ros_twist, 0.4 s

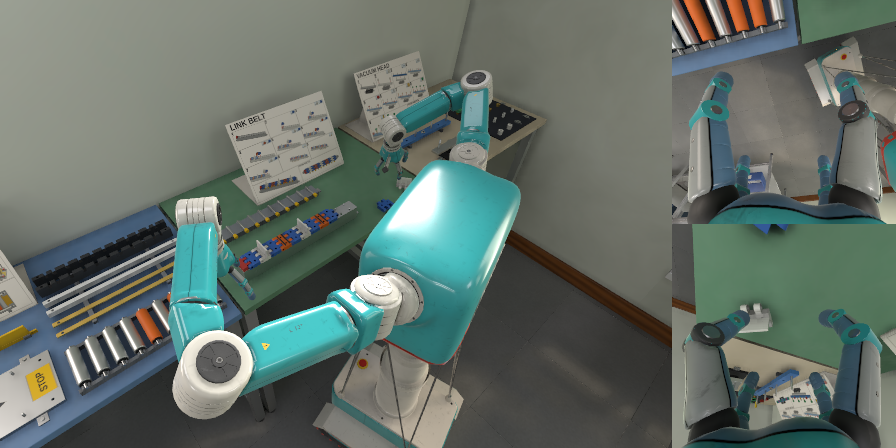R 336 -450 102, 7 -37 -93, 84 -48 26, 96, tips 0 -55 123, 55 0 123, 0 55 123, -54 0 124. L 368 364 251, 0 0 -100, 27 -96 0, 126, tips 0 73 123, 73 0 123, 0 -73 123, -73 0 123. Base. Camera -107 670 951, 37 -61 -70, -84 -53 2

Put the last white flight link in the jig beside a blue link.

right_twist: {linear: {x: -0.078, y: -0.151, z: -0.034}, angular: {x: -0.04, y: -0.03, z: 0.27}}
right_gripper: {position: 0.096}
right_thumb: {thumb_x: 0.000, thumb_y: 0.000, thumb_z: 0.000}
right_index: {index_x: 0.000, index_y: 0.000, index_z: 0.000}
right_middle: {middle_x: 0.000, middle_y: 0.000, middle_z: 0.000}
right_ring: {ring_x: 0.000, ring_y: 0.000, ring_z: 0.000}
left_twist: {linear: {x: 0.000, y: 0.000, z: 0.000}, angular: {x: 0.00, y: 0.00, z: 0.00}}
left_gripper: {position: 0.126}
left_thumb: {thumb_x: 0.000, thumb_y: 0.000, thumb_z: 0.000}
left_index: {index_x: 0.000, index_y: 0.000, index_z: 0.000}
left_middle: {middle_x: 0.000, middle_y: 0.000, middle_z: 0.000}
left_ring: {ring_x: 0.000, ring_y: 0.000, ring_z: 0.000}
cmd_vel: {linear: {x: 0.000, y: 0.000}, angular: {z: 0.000}}
